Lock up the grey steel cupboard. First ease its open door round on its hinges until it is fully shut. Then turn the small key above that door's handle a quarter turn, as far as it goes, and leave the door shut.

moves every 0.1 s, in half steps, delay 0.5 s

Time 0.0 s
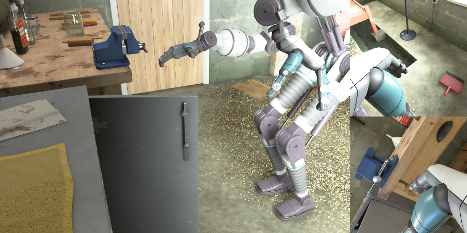C528 R498610591487507401403518514119t521486652i530630654m506630655e631623694 L580595445475589463403478513119t521513652i530370654m506370654e646490417

hold
R500502484503500502500t500503501i500497501m500496500 L500500497503498505500t500497501i500503501m500504500
R497504462508498506500t500507501i500493501m500493500 L498502496508494512500t500493501i500507501m500507500e548530497
R496504441511496509500t500510501i500490501m500490500 L498506493515492517500t500490501i500510501m500510500e563524501
R495504432513496510500t500511500i500489500m500489500 L498506493516490518500t500489500i500511500m500511500e558504508
R495506432513498510500t500510500i500490500m500489500 L495506496516490518500t500490500i500510500m500511500e548482513
R493506425516496512500t500510500i500490500m500489500 L495506496515490520500t500489500i500510500m500511500e541456519
R492506407519496515500t500511500i500490500m500489500 L495506493519488525500t500489500i500510500m500511500e543436529
R490506390522494517500t500511500i500489500m500489500 L496508492522486527500t500488500i500511500m500511500
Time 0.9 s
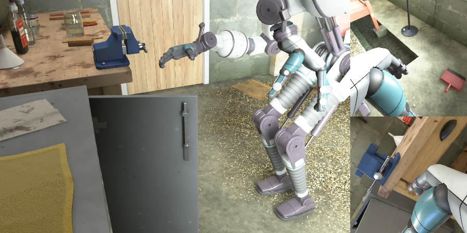C528 R497611586487510401402515514113t521491653i530624655m506625654e630625691 L579595445471589465404473509113t522509653i530376655m506375654e651493417

R492506381522494517500t500512500i500489500m500489500e454532413 L497508490524486527500t500489500i500511500m500511500
R489506382524494519500t500511500i500489500m500489500e440524434 L496510492524488527500t500489500i500511500m500511500
R488506383524494519500t500510500i500489500m500489500e424516455 L493508492523486529500t500490500i500511500m500511500
R487504385522494517500t500509500i500489500m500489500e409512464 L495508493523486529500t500491500i500511500m500512500
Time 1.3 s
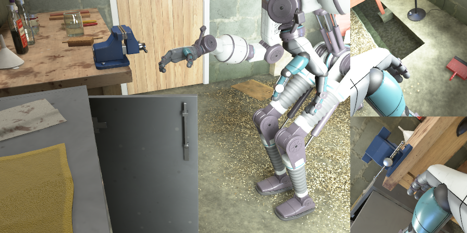C528 R496612571489519402401506512086t521504653i530611655m506611654e626633678 L578597444461588473409459499086t522495653i530389655m506389654e661490419

R487500385522494517500t500509500i500489500m500489500e406508461 L495510493526486528500t500491500i500511500m500512500
R486498382524494519500t500509500i500494500m500490500e396502461 L496510492526488528500t500491500i500506500m500506500
R485496381524494519500t500509500i500494500m500495500e392496456 L496510492523488529500t500491500i500506500m500505500
R482496384522494517500t500500499m500499500e384490456 L496512492523486529500t500500499m500501500
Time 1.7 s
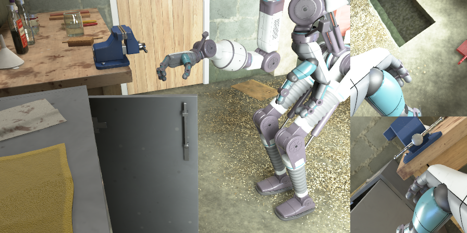C528 R494614548489532406401491508059t521518653i530597655m506598655e616639661 L576598443447583482419444482059t522482653i530403655m506402655e671480425

R480494387522494517500t501508498i500490498m500496499e375482457 L494512495523486529500t500493498i500509498m500505499
R479494394522494517500t500501500i500499500m500498500e390480449 L494512495523486529500t500499500i500501500m500502500
R481492405519494515500t500502501i500501500e420482437 L495510493523486529500t500498500i500502499
R485494419516496512500t500500501i500501500m500499500e447486435 L497512495523488526500t501492499i500505499m500503499
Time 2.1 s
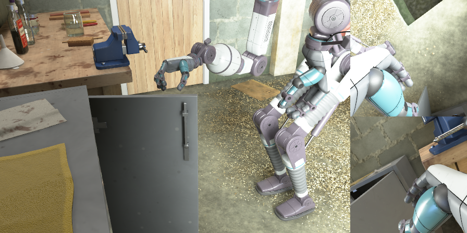C528 R491615524488545412403478502036t521529653i530586655m506585655e598641653 L575600442432573489434434464037t522471653i530414655m506414655e680476431

R488492434513496510500t500501500i500501500m500501500 L497510495520490523500t500500501i500498500m499500500
R490496454509498507500 L495508496514492518500t500498500i500500501m500501500
R493496479m500501500 L497504500507496511500t499504501i500495501m500498501
R498500496
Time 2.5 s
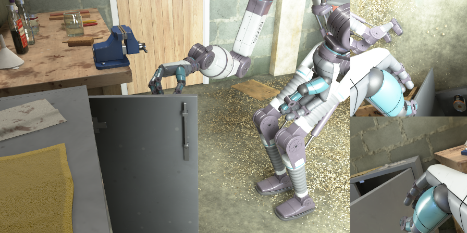C528 R487614502485556419406466494027t522534652i530580654m506582654e575638643 L573601441420559492453429447027t522466652i530420654m506418654e688478433

hold
hold
R501502483 L478510493506496502500
R502504466 L453520486512492507500
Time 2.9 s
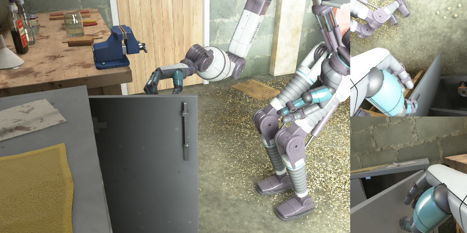C528 R485613490483562423409461489028t522534653i530582654m506583654e566635631 L571603439412548492468431436025t522464653i530420655m506419654e696486434

R502504446 L429532480517490508500
R500502436497500500500 L419536477520488511500
R497500423494500501500e505494430 L410538475521488512500
R491500419494502501500e500488426 L406540474522486515500
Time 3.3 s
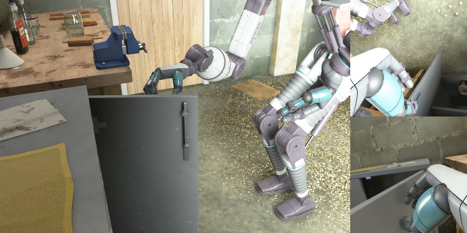C528 R485613490483562423409461489028t522534653i530582654m506583654e566635630 L571603440412547492468431435028t521466653i530418655m506418655e697487435

R485500416494502501500i500501500e475480435 L401542473523484516500
R479502417496504502500e453470447 L399544473524484514500
R469502420495504503500e435462456 L400544472523486513500
R465498421493502502500e431456455 L400542475523486513500
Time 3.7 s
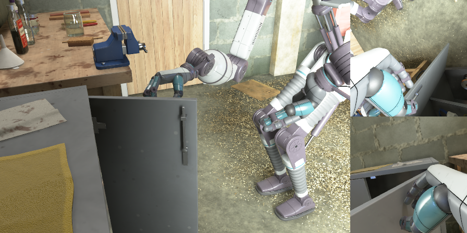C528 R485614479483561422409461489027t522534653i530582654m506583654e567635622 L557609436410543491478438425028t521466653i530418655m506418655e691499427

R460502425e430452457 L401544473523484516500
R457502428494502501500e430446457 L401544473523484516500
R453500434e431442458 L401544473522484515500
R451500443496502502500e436442462 L401544473523484513500
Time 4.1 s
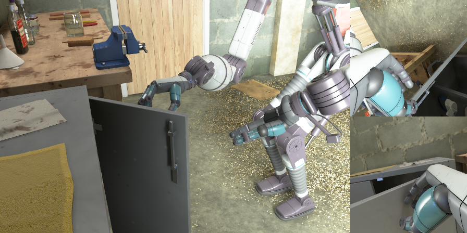C528 R481614462481558421409459493028t522534653i530582654m506583654e562631608 L537617430407536489491450414028t521466653i530418655m506418655e679517420

R455500454e445446467 L401544473524484514500
R461502462497502500500e454452471 L401542473524484514500
R468500470497502500500e460458476 L403542474522484515500
R471500475497500500500e465462480 L407540475522484515500
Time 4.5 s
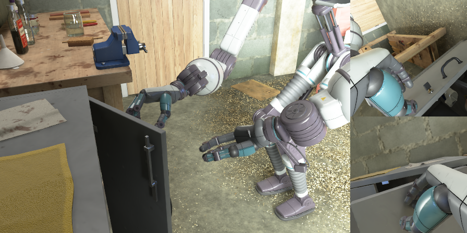C528 R473614446479554419409458496028t522534653i530582654m506582654e548622599 L517626424405529484504464407028t521466653i530418655m506418655e662531415

R472500480497500500500e467462484 L418536478520486513500
R472500480e470462484 L428532481517488511500
R475500483497502500500e475466483 L441526484514490508500
R480500487e481472485 L454522487511492506500
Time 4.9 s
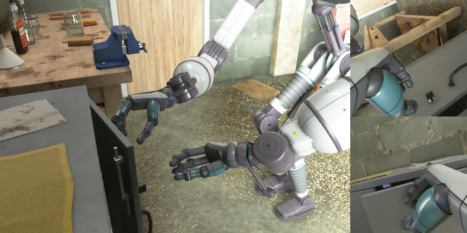C528 R464614437478552418409458498028t522534653i530582654m506582654e537611592 L496634419405523479517481403028t521466653i530418655m506418655e644545415

R488500493 L475512490506494505500
hold
hold
hold
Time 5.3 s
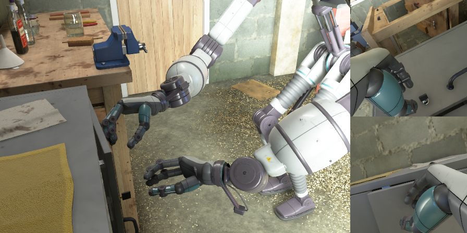C528 R458614433477551417410457499028t522534653i530582654m506582654e530603588 L480641414405518474526496403028t521466653i530418655m506418655e629560419

hold
L500500500
R502498504 L494500501
R506486525e473492534 L472502500
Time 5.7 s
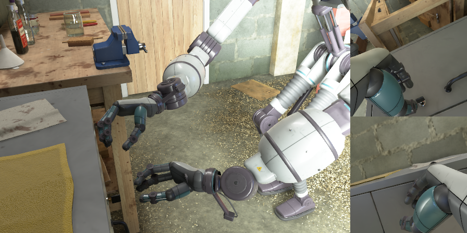C528 R456614431477550417410457499028t522534653i530582654m506582654e528599585 L475644413406517472529501404028t521466653i530418655m506418655e623566421

R509474550e444478568 L444502499
R510464571e434474590 L427502496
R515462581e447484596 L427502493
R521456583e461494597 L441500491
